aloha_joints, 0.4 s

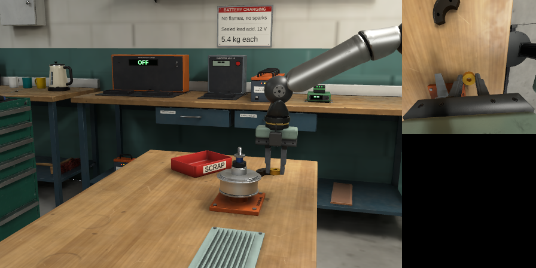R joints 38 21 41 103 -16 62 -82, 518 -43 68, 0 0 -100, -100 -1 0, 28. Torso joints 395. Camera 418 1104 406, 26 -94 -21, -96 -27 0
[0.668, 0.374, 0.719, 1.791, -0.276, 1.076, -1.432, 0.26, 0.395]

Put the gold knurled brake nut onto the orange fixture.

[0.629, 0.433, 0.874, 1.543, -0.337, 1.321, -1.974, 0.00, 0.395]
